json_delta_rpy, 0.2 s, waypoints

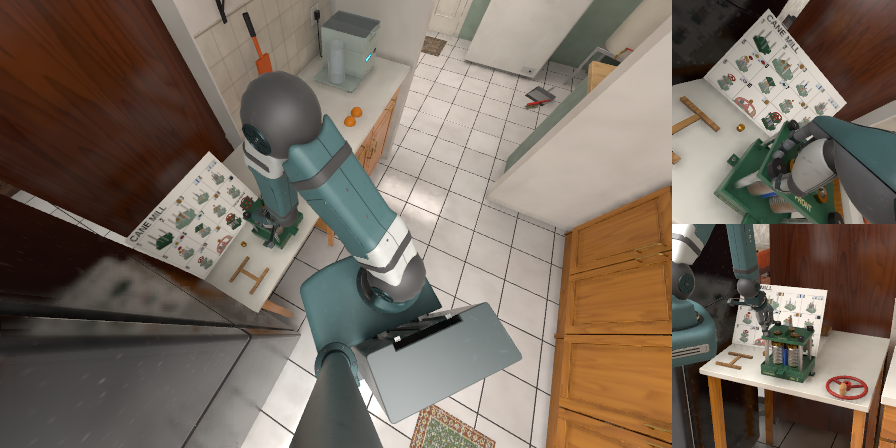R 416 255 184, 6 -4 -100, 77 64 2, 7, tips 7 31 125, 24 62 125, 7 45 69. Base. Camera -2 151 929, 41 -15 -90, -35 -94 0

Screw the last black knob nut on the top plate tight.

{"arm": {"position": {"x": 0.0, "y": -0.1, "z": -0.5}, "grip": 0.00, "thumb": {"thumb_x": 12.1, "thumb_y": 11.5, "thumb_z": -4.0}, "index": {"index_x": -6.0, "index_y": -10.5, "index_z": -4.0}, "middle": {"middle_x": 0.0, "middle_y": 0.0, "middle_z": -0.8}}}
